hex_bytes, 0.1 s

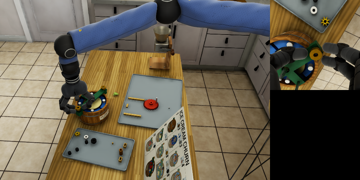R -260 831 773, 0 100 -1, -96 0 -29, 28, tips 0 -26 159, 15 24 160, -15 25 160. Base. Camera 947, 1 67 74, 100 -1 0

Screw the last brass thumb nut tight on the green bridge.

7FA7FE7FB80380958BD2F800800800800800800800800800800800800
